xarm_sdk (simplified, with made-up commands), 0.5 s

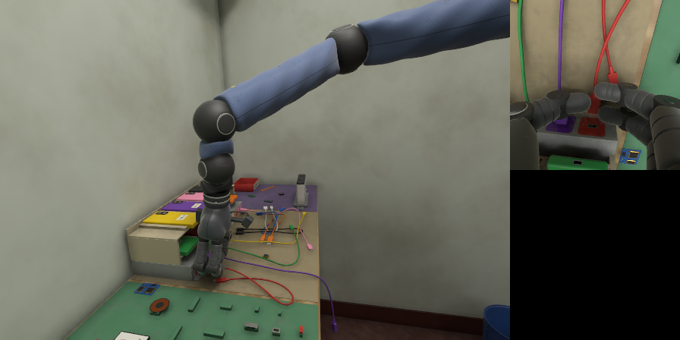R 869 75 825, 14 -3 -99, -27 96 -7, 6, tips 0 -16 159, 15 8 161, -15 15 160. Base. Camera 496 499 1200, 49 -84 -23, -87 -49 -5
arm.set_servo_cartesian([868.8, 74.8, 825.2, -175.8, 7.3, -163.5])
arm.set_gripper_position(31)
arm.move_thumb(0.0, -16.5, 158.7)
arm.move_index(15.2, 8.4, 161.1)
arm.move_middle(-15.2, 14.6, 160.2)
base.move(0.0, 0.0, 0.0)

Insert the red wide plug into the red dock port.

arm.set_servo_cartesian([868.9, 73.6, 825.5, -175.7, 7.5, -163.5])
arm.set_gripper_position(0)
arm.move_thumb(0.0, -8.5, 153.8)
arm.move_index(15.2, 0.4, 156.1)
arm.move_middle(-15.2, 7.7, 157.0)
